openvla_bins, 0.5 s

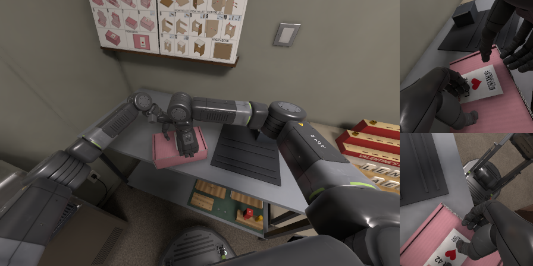R -42 47 580, -15 15 98, 29 95 -10, 30, tips 15 24 124, 21 69 126, 4 69 125, -12 70 122, -28 72 109. L -123 15 645, 1 79 61, -88 29 -36, 45, tips 15 -17 124, 21 -77 125, 4 -77 125, -13 -78 121, -28 -80 109. Base. Head -12 44. Camera 1381, 1 -68 -73

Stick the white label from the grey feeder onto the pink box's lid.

193 98 126 138 133 182 81 128 128 128 128 128 128 128 128 128 128 128 128 128 128 128 128 128 128 128 128 128 125 128 128 128 128 128 128 128 128 128 128 128 128 128 128 128 128 128 128 128 128
